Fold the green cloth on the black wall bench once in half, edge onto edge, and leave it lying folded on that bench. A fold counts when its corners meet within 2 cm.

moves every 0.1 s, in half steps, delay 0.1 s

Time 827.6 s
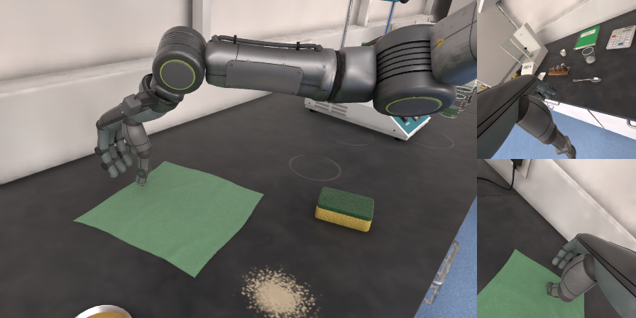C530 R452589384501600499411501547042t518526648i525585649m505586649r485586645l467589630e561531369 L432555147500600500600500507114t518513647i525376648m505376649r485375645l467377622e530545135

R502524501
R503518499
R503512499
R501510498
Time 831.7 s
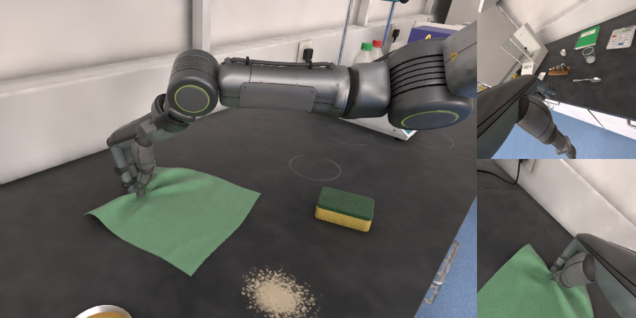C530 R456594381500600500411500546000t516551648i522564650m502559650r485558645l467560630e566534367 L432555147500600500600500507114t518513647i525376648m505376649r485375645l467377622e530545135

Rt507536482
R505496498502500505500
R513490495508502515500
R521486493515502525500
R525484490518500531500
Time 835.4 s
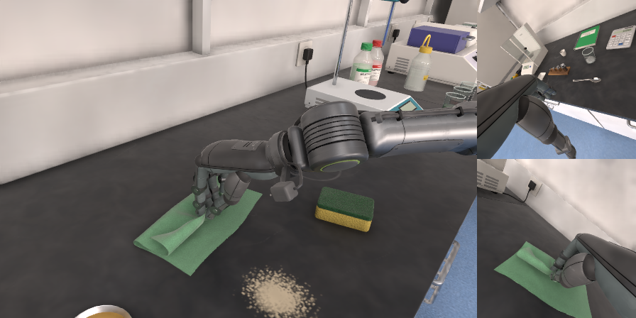C530 R490590364474595514416470545000t516551648i522564650m502559650r485558645l467560630e612539362 L432555147500600500600500507114t518513647i525376648m505376649r485375645l467377622e530545135

R496496494
R491492491t505526488i501485494m503495496r499505501l499506501
R488490492498500499500t503499497i502505498m502512499r499515502l498515502
R488486497496500494500t502476500i502519500m501529501r499529500l500529500
R490486502493500488500t501471500i500524499m501528499r500523499l501526499
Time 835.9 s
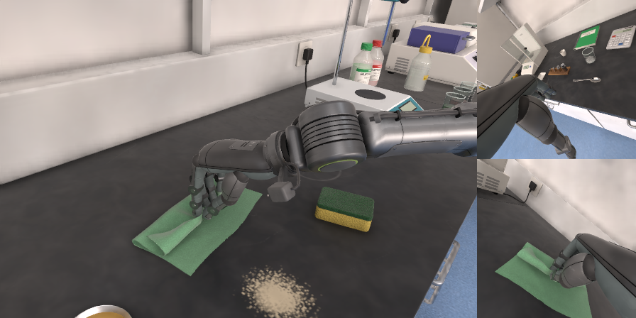C530 R489590363474596514416471545000t517551646i525567649m504566649r484568646l465570632e610539362 L432555147500600500600500507114t518513647i525376648m505376649r485375645l467377622e530545135

R489488504490500480500t500471501i500521500r501514499
R487492505486500473500t500487500r501508499l501507499
R486498502485500471500t500496500i500503500
R487504500484500468500
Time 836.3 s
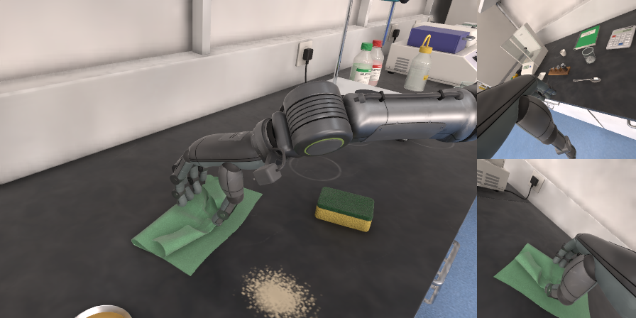C530 R487589363483598509413481546051t518521647i525590649m505590649r485587645l467592630e604536366 L432555147500600500600500507114t518513647i525376648m505376649r485375645l467377622e530545135

R488508497483500467500r500501500
R491508496483500467500
R495506493483498467500
R502502492485498471500
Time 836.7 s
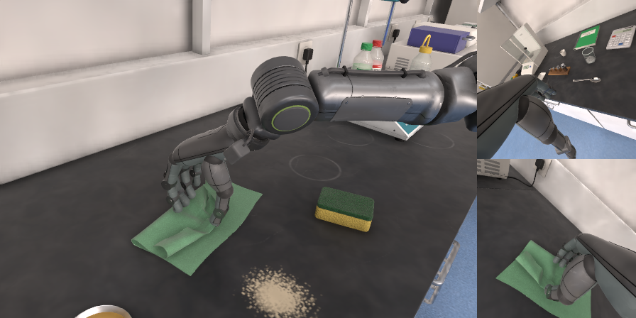C530 R486590363501600499412501547051t518521648i525590649m505590649r485591645l467593630e594534370 L432555147500600500600500507114t518513647i525376648m505376649r485375645l467377622e530545135

R506498487488498474500
R512494475490500480500
R516492463492500485500
R520492454
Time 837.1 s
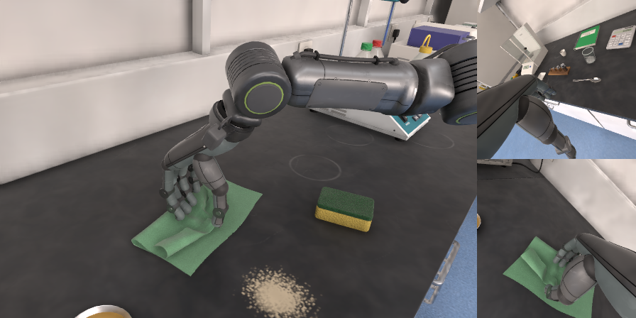C530 R487591361516598492413518546051t518521648i525590649m505590649r485591645l467593630e586533371 L432555147500600500600500507114t518513647i525376648m505376649r485375645l467377622e530545135

R521494452
R521496452
R520498454
R522498455
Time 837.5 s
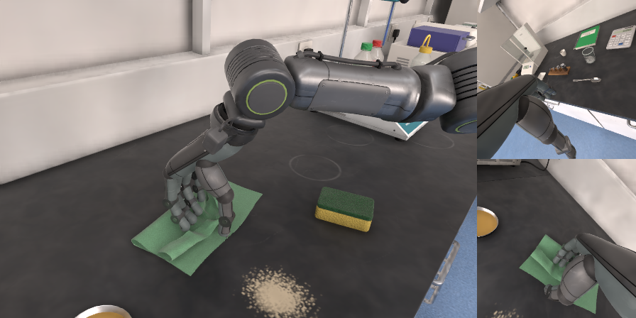C530 R490590353520597490414522545051t518521648i525590649m505590649r485591645l467593630e587537367 L432555147500600500600500507114t518513647i525376648m505376649r485375645l467377622e530545135

R522498455
R524498456
R523498458
R524496458
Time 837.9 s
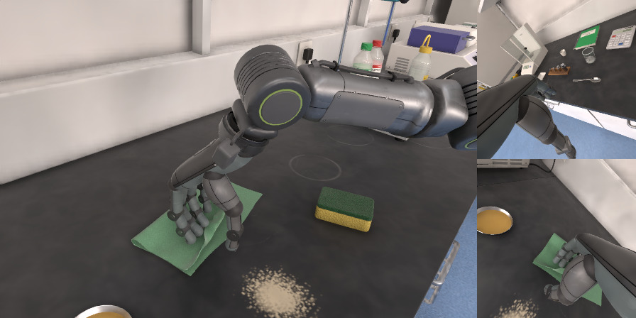C530 R494590346520597490414522545051t518521648i525590649m505590649r485591645l467593630e589541363 L432555147500600500600500507114t518513647i525376648m505376649r485375645l467377622e530545135

R523496462
R513492473
R499488493
R482484518
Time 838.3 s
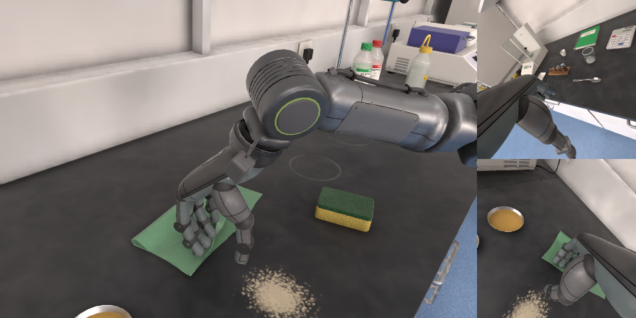C530 R497590341520597490414522545051t518521648i525590649m505590649r485591645l467593630e591544360 L432555147500600500600500507114t518513647i525376648m505376649r485375645l467377622e530545135

R469484541
R462488560
R462494570
R472502576
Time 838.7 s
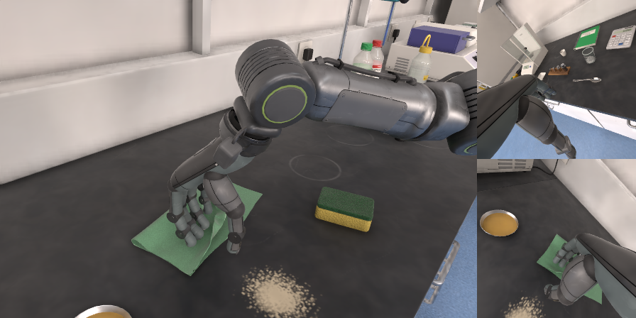C530 R492588347520597489414523545051t518521648i525590649m505590649r485591645l467593630e586538366 L432555147500600500600500507114t518513647i525376648m505376649r485375645l467377622e530545135

R484506574
R502508570
R517506561
R529504550
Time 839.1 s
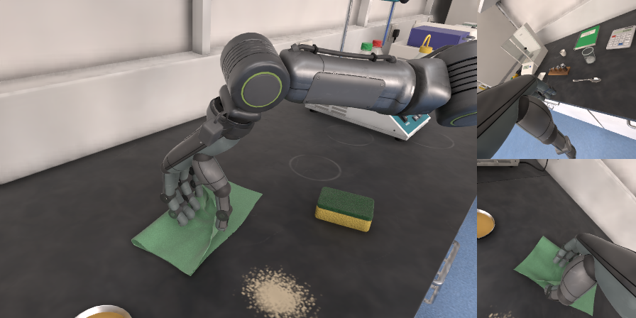C530 R489589358520597489414523545051t518521648i525590649m505590649r485591645l467593630e585532371 L432555147500600500600500507114t518513647i525376648m505376649r485375645l467377622e530545135

R534500541
R536498535
R538498532
R541498531
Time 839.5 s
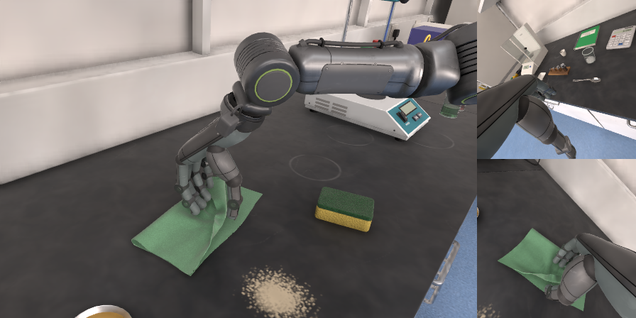C530 R494590366520597489414523545051t518521648i525590649m505590649r485591645l467593630e592524378 L432555147500600500600500507114t518513647i525376648m505376649r485375645l467377622e530545135

R542498529
R543498525
R544498524
R546496520
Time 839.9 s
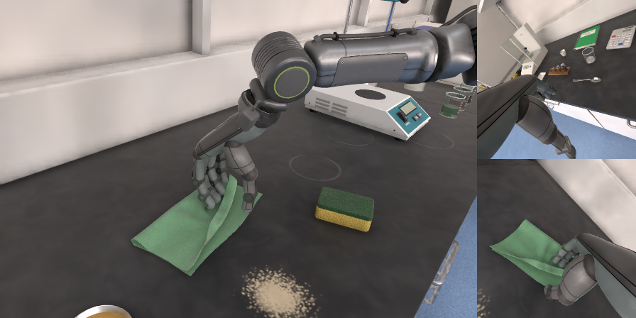C530 R500590371520597490414523545051t518521648i525590649m505590649r485591645l467593630e596519381 L432555147500600500600500507114t518513647i525376648m505376649r485375645l467377622e530545135

R547496518
R549496513
R549498508
R550498506
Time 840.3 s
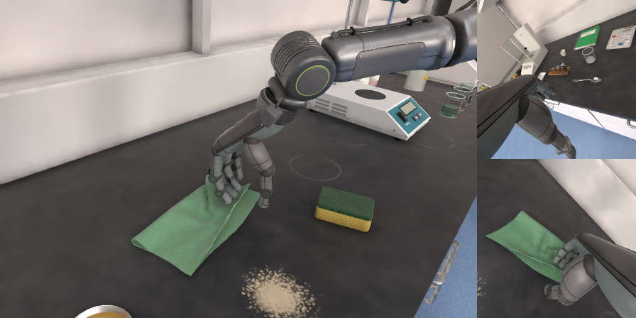C530 R508590374520597490414522545051t518521648i525590649m505590649r485591645l467593630e604511385 L432555147500600500600500507114t518513647i525376648m505376649r485375645l467377622e530545135

R550498502
R551498500
R549498499
R537498498
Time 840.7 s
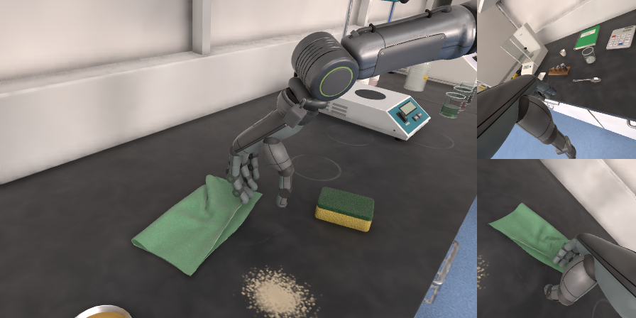C530 R516590375520597490414522545051t518521648i525590649m505590649r485591645l467593630e610505386 L432555147500600500600500507114t518513647i525376648m505376649r485375645l467377622e530545135

hold
hold
hold
hold
R497474501504500506500
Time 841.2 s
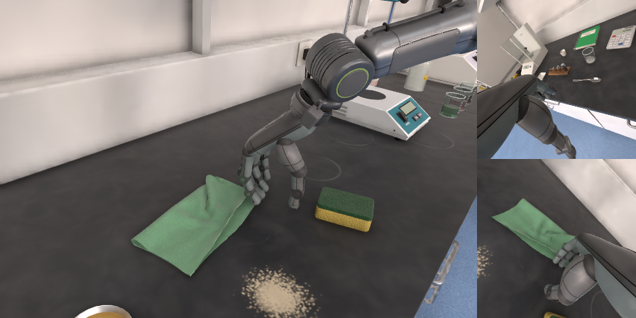C530 R519590375520597490414522545051t518521648i525590649m505590649r485591645l467593630e611503387 L432555147500600500600500507114t518513647i525376648m505376649r485375645l467377622e530545135

R491450505507500512500
R480422508512500521500
R468410511514500527500
R455410516515500529500
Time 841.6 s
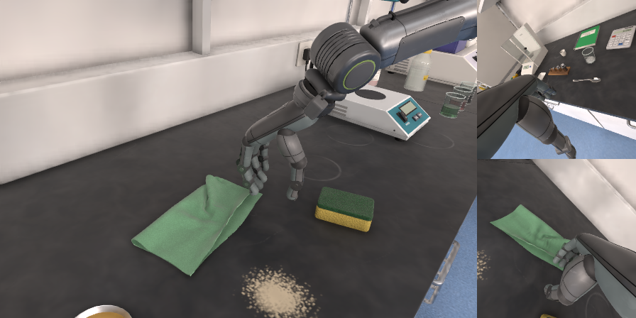C530 R517584376514599493413516546051t518521648i525590649m505590649r485591645l467593630e611496390 L432555147500600500600500507114t518513647i525376648m505376649r485375645l467377622e530545135

R444416520515500529500
R440430522515500529500
R446442520513500524500
R464462514507500517500
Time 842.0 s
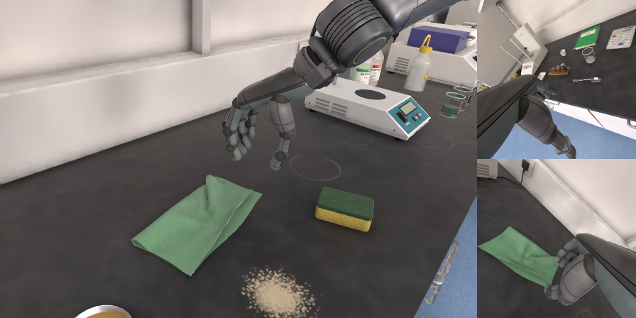C530 R508570379498600501411498546051t518521648i525590649m505590649r485591645l467593630e607482394 L432555147500600500600500507114t518513647i525376648m505376649r485375645l467377622e530545135

R481478507505500509500
hold
hold
hold
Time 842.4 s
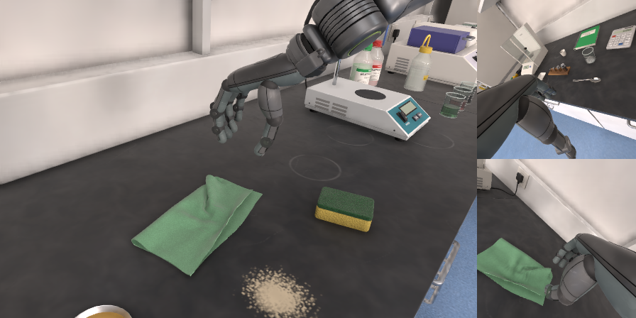C530 R503566382491600505412490546051t518521648i525590649m505590649r485591645l467593630e605480395 L432555147500600500600500507114t518513647i525376648m505376649r485375645l467377622e530545135

R495506496499494497500
R487516494497486492500
R479526492498478486500
R475534492497472483500
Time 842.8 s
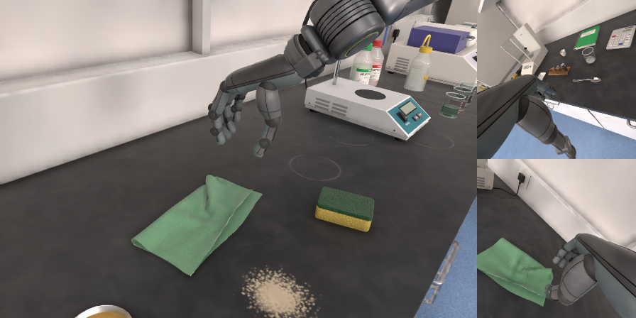C530 R502567381493600504410492544051t518521648i525590649m505590649r485591645l467593630e605482395 L432555147500600500600500507114t518513647i525376648m505376649r485375645l467377622e530545135

R470540492496468480500
R469544492494466480500
R469546490495464478500
R474548490495462478500
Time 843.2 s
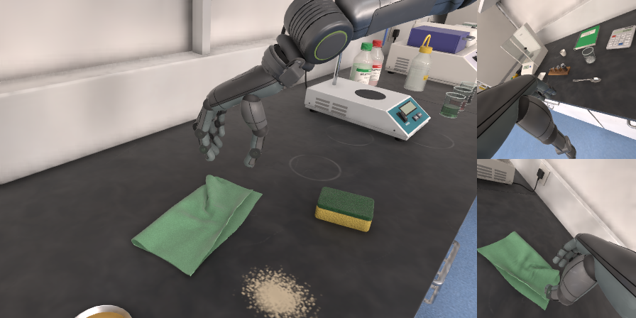C530 R497575380505600501404504526051t518521648i525590649m505590649r485591645l467593630e600496391 L432555147500600500600500507114t518513647i525376648m505376649r485375645l467377622e530545135

R480548490495462478500
R486548493494464480500
R490542493495470482500
R495536496495476487500
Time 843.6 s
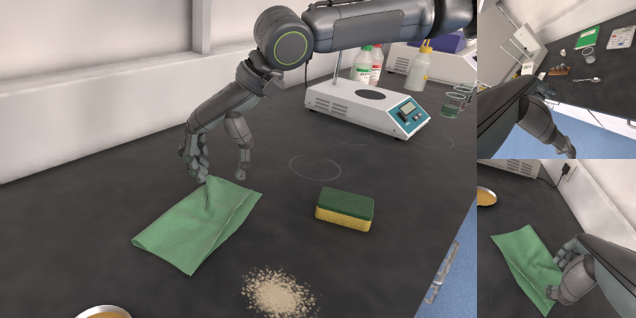C530 R494582379516599500402516508051t518521648i525590649m505590649r485591645l467593630e594506388 L432555147500600500600500507114t518513647i525376648m505376649r485375645l467377622e530545135

R502530496497484492500
R508524502
R514518502
R516512508
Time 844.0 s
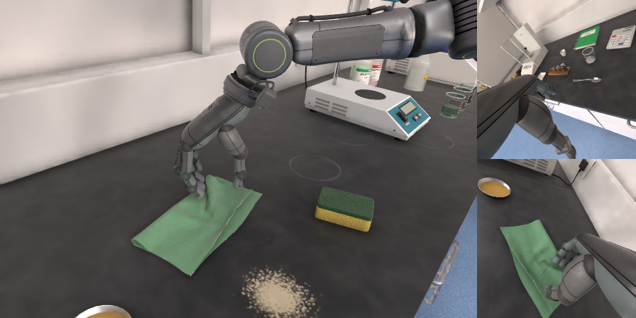C530 R494589379522597500403522496051t518521648i525590649m505590649r485591645l467593630e591513385 L432555147500600500600500507114t518513647i525376648m505376649r485375645l467377622e530545135

R521506512
R521502517
R525498521
R528496520
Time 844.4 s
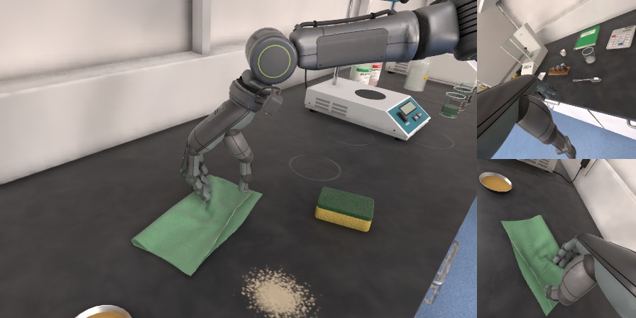C530 R497590381522598500403522496051t518521648i525590649m505590649r485591645l467593630e593511386 L432555147500600500600500507114t518513647i525376648m505376649r485375645l467377622e530545135

R532496520
R534496516
R536498513
R534498508
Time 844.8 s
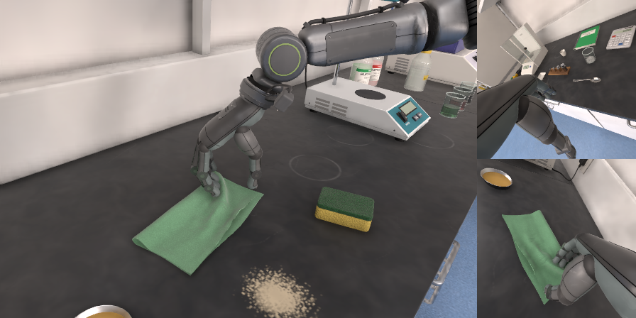C530 R502590384522598500403522496051t518521648i525590649m505590649r485591645l467593630e597506388 L432555147500600500600500507114t518513647i525376648m505376649r485375645l467377622e530545135

R527498504
hold
hold
hold
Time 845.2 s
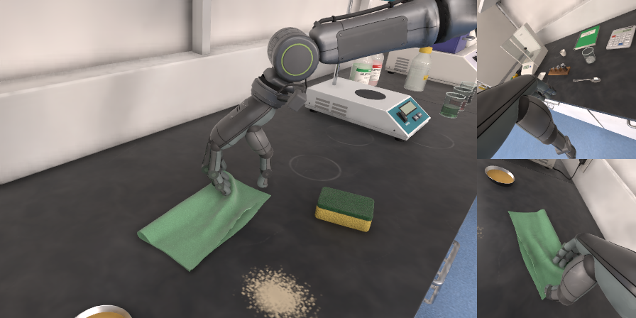C530 R505590385522598500403522496051t518521648i525590649m505590649r485591645l467593630e599504388 L432555147500600500600500507114t518513647i525376648m505376649r485375645l467377622e530545135

hold
R512496499503502499500
R521496497
R533496491503506499500
R540496486500510500500
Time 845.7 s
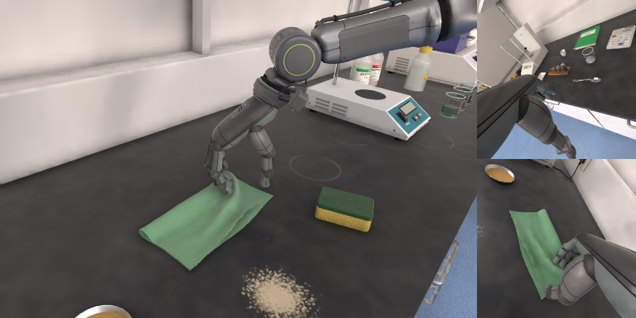C530 R507590385523597501403523497051t518521648i525590649m505590649r485591645l467593630e601502389 L432555147500600500600500507114t518513647i525376648m505376649r485375645l467377622e530545135

R546498482500512500500
R547498481500512500500
R546496478500512500500
R544496477500512500500
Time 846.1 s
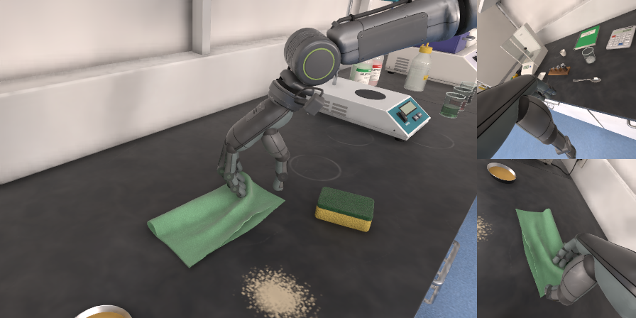C530 R513590383523597500403523503051t518521648i525590649m505590649r485591645l467593630e605499390 L432555147500600500600500507114t518513647i525376648m505376649r485375645l467377622e530545135

R542492478500510500500
R538488481500508500500
R527488486
hold
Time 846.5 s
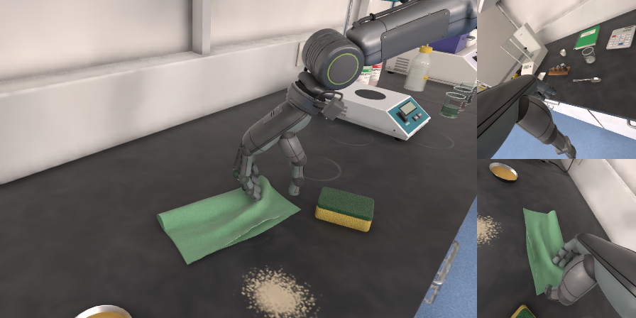C530 R520589380522597499403522509051t518521648i525590649m505590649r485591645l467593630e610495390 L432555147500600500600500507114t518513647i525376648m505376649r485375645l467377622e530545135

hold
hold
hold
R502476501500502504500
R500456504502504510500
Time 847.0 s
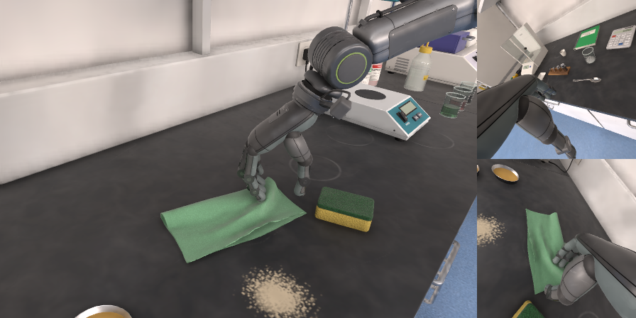C530 R521589379523597499403523509051t518521648i525590649m505590649r485591645l467593630e611493391 L432555147500600500600500507114t518513647i525376648m505376649r485375645l467377622e530545135

R493432510503506517500
R487420514503506521500
R478416518502506523500
R472418522500506522500
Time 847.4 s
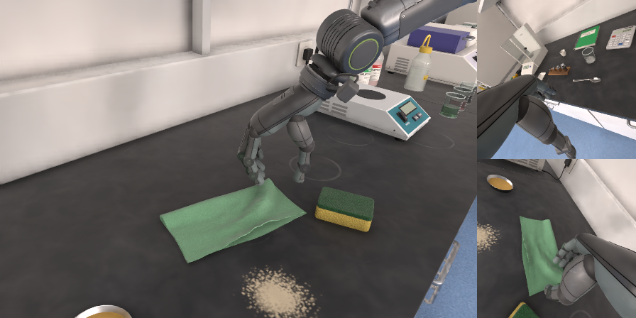C530 R519578381513599500402513513051t518521648i525590649m505590649r485591645l467593630e608473395 L432555147500600500600500507114t518513647i525376648m505376649r485375645l467377622e530545135

R468428525501506521500
R470442521500506518500
R481462513
R493478505
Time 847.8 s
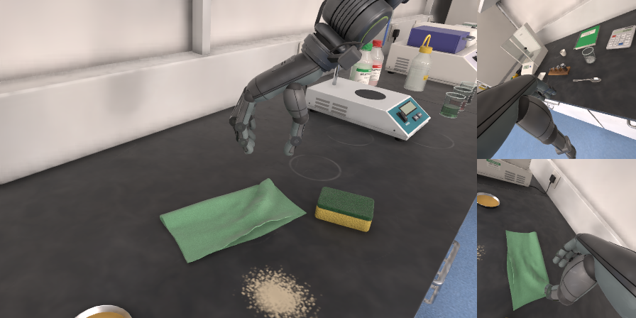C530 R513568385502600500401502516051t518521648i525590649m505590649r485591645l467593630e600456397 L432555147500600500600500507114t518513647i525376648m505376649r485375645l467377622e530545135

hold
hold
hold
hold
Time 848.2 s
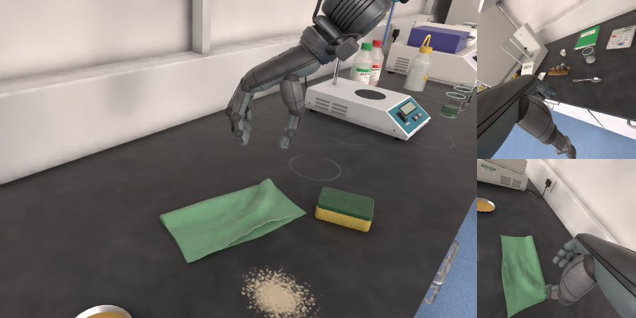C530 R513566386501600500401501517051t518521648i525590649m505590649r485591645l467593630e599454397 L432555147500600500600500507114t518513647i525376648m505376649r485375645l467377622e530545135

hold
hold
R505494498
hold
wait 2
